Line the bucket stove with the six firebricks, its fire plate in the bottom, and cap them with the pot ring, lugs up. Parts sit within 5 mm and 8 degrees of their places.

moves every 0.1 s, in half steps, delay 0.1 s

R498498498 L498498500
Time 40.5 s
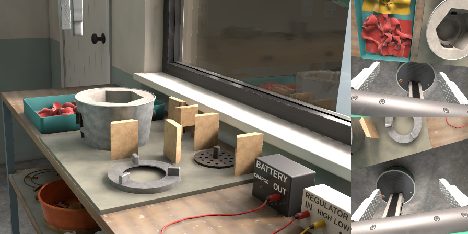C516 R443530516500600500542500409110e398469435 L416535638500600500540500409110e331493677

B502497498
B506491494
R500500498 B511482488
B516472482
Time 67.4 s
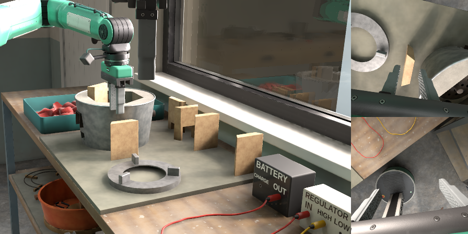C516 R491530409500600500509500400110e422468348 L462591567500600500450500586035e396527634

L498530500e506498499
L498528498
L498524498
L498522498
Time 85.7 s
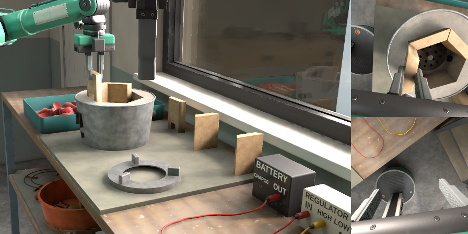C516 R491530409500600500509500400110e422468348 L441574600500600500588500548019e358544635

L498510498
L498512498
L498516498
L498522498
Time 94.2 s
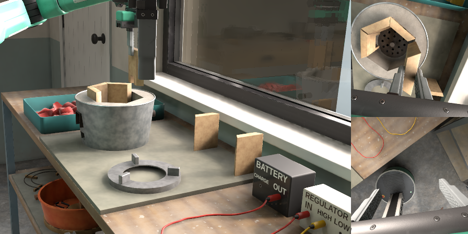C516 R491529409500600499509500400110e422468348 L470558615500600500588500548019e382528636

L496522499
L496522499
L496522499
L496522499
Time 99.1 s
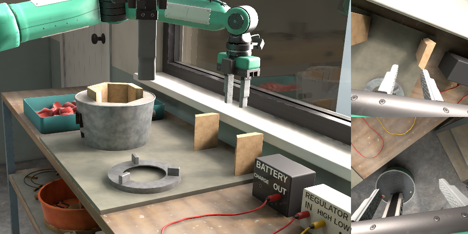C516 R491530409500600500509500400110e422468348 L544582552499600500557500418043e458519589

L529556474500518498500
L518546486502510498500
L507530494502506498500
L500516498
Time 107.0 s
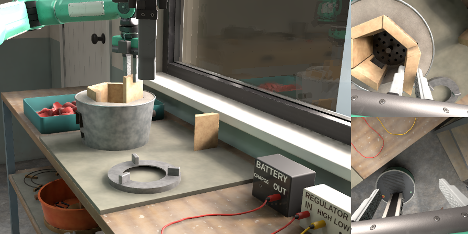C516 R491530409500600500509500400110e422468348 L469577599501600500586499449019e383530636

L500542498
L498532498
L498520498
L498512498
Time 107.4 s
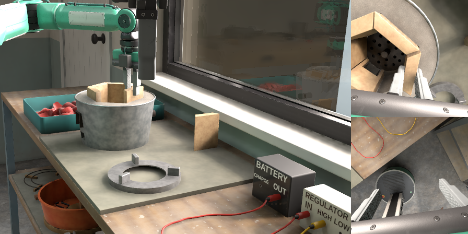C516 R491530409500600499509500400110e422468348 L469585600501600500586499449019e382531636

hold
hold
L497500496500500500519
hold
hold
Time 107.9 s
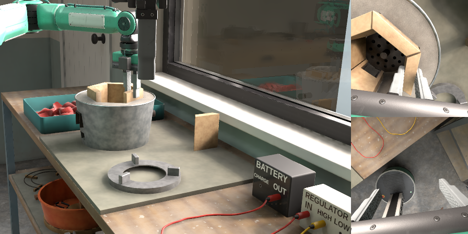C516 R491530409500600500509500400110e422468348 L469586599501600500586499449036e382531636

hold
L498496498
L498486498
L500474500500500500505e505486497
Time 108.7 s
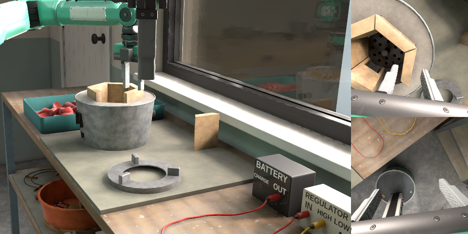C516 R491529409500600500509500400110e422469348 L472577599501600501584499446043e387527635

L582492492500522502500
L594496489500526500500
L598498488500528500500
L596500491502528500500e591474465
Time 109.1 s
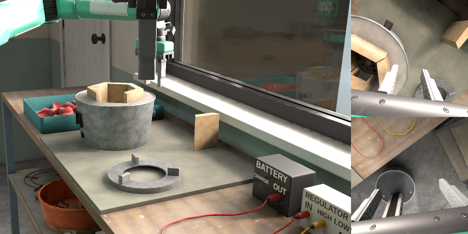C516 R492530409500600499509499400110e422469348 L491576597500600500574500432043e406521630

L596506491502528500500e592476459
L594516489500526498500e587490458
L584534491500524498500e582504459
L572550494500522500500
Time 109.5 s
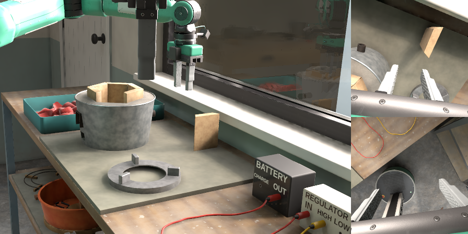C516 R491530409500600500509500400110e422468348 L512579595500600500558500419043e425518621

L554554495502516500500
L534550497502510498500
L516536499500506498500
L504522501
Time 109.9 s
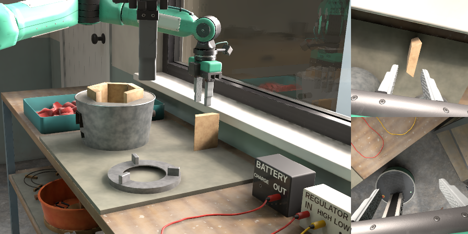C516 R492530409500600500509500400110e422468348 L523591594499600500549500413043e433522616

L500510500
hold
hold
hold
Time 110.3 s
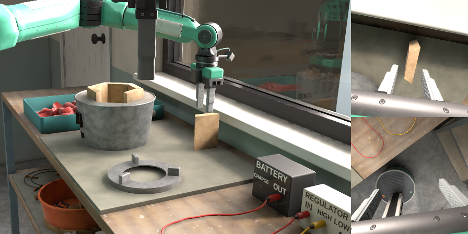C516 R491530409500600500509500400110e422468348 L524593594500600500549500413043e434523616

L500506498
L501518496
L501526496
L502528498
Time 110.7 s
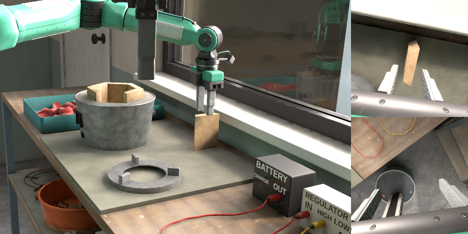C516 R491530409500600500509500400110e422468348 L524597593500600500549500413043e435525616

L500524498e511504492
L498516498e505502495
L498506498
hold
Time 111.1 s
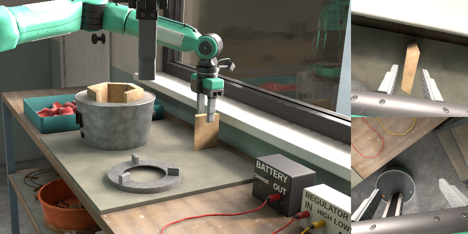C516 R491529409500600500509500400110e422468348 L525601593500600500549500413043e435526615

hold
L498498498502500500460
L498498498502500500460
L498496498500500500465
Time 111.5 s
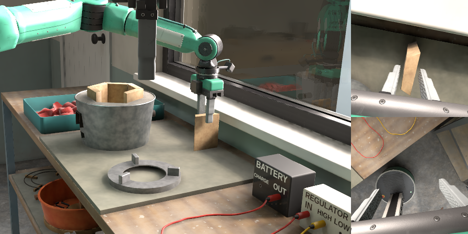C516 R491530409500600500509500400110e422468348 L525601593500600501549501413019e436526615

L498496500
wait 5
L498496500
hold
hold
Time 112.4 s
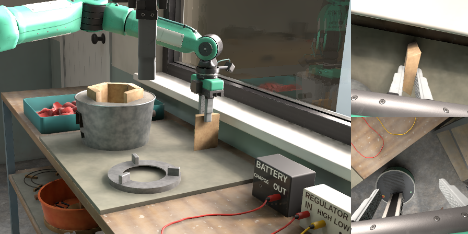C516 R491530409500600500509500400110e422468348 L525601593500600500549500413019e435526615

hold
L498482498
L493466497
L479446496500504498500
L461428498500508498500
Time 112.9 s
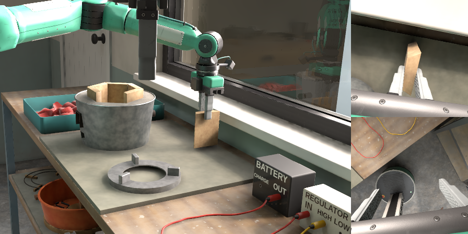C516 R492530409500600500509500400110e422468348 L524597593500600500548500412019e433524617

L447414499500510500500e456466523
L438412496500512500500
L431416493500516500500
L425420495500516502500
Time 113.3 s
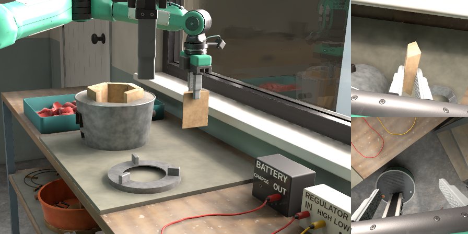C516 R491529409500600500509500400110e422468348 L512579593501600500541500409019e421518623

L424422495498516502500
L421424493498518500500e441488522
L417430494500518500500e441490520
L411436493500518500500
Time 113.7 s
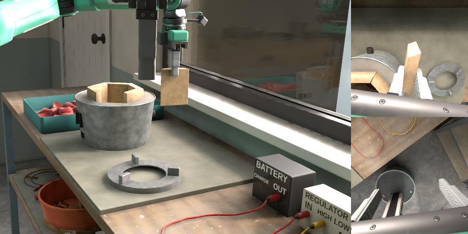C516 R491530409500600500509500400110e422469348 L495563592501600500528500404019e407516629

L405450493500520500500
L399464494500522502500
L397482494498522502500
L399496494498522500500
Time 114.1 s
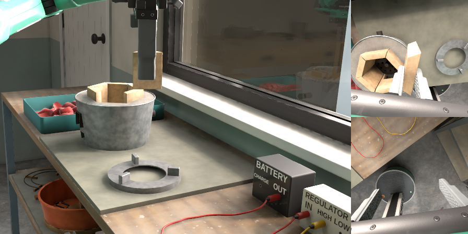C516 R491529409500600500509500400110e422469348 L475554592501600501513500401019e391521634

L411502493500520500500
L429502494500516502500
L452502495500510502500
L473500495500506500500
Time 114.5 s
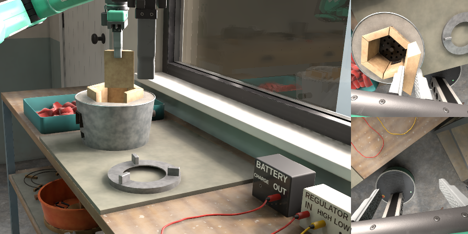C516 R491529409500600500509500400110e422469348 L457555591500600500500500400019e379529636

L485498497
hold
hold
hold
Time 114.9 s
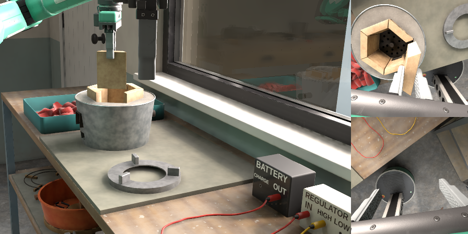C516 R491530409500600499509500400110e422469348 L455556591500600500498500400019e378530636

hold
hold
hold
L500498498
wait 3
L496504499
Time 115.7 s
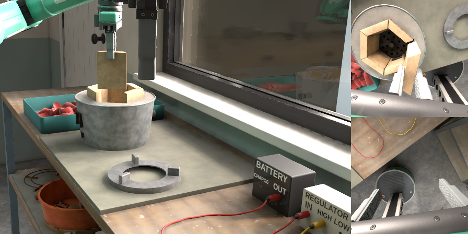C516 R491530409500600500509500400110e422469348 L455556591500600500498500400019e378530636

L494512499498502500500
L494518501
L496522501
L496524503
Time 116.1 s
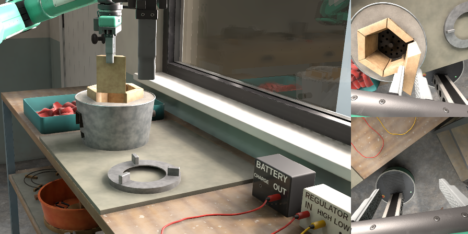C516 R491529409500600500509500400110e422469348 L454560591500600499498499400019e376531636

L496522503
L498522502
L498522502
L498524500
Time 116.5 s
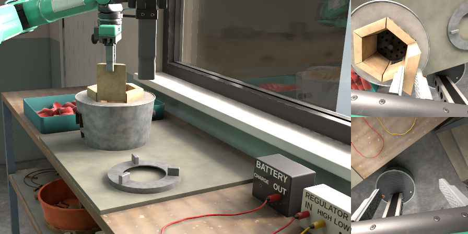C516 R491529409500600500509500400110e422469348 L454566592500600499497499400019e374533636

L498526498
L497532496
L497538496
L497546496
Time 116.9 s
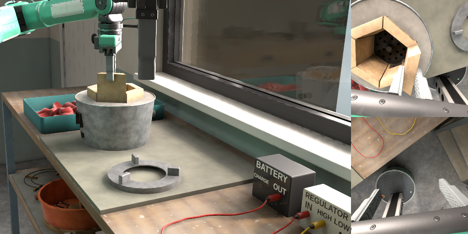C516 R491530409500600500509500400110e422469348 L454574592500600499498499400019e373535636

L497548496
L498540498
L498532498
L497522496
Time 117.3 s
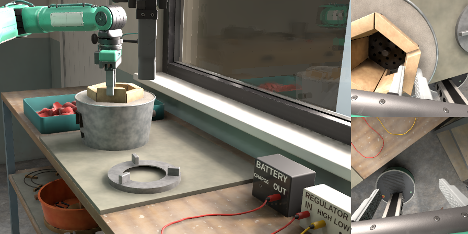C516 R491529409500600500509500400110e422469348 L454585592500600499498499400019e372536636

L498512498
L498502498
hold
L500500498
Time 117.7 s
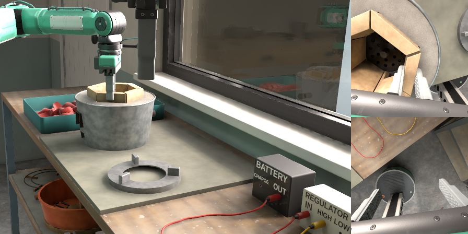C516 R491529409500600500509500400110e422469348 L454586592500600499498499400019e372536636

hold
L498496498
hold
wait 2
L498498498500500500519
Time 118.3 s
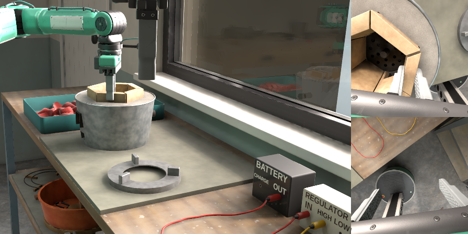C516 R491530409500600499509500400110e422469348 L454586592500600499498499400019e372536636

hold
hold
hold
hold
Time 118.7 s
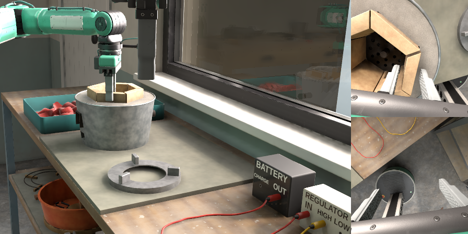C516 R491530409500600500509500400110e422469348 L454586592500600499498499400038e372536636

L500490498
L500476498502500500509
L501454494502498500500
L505436485500496500500
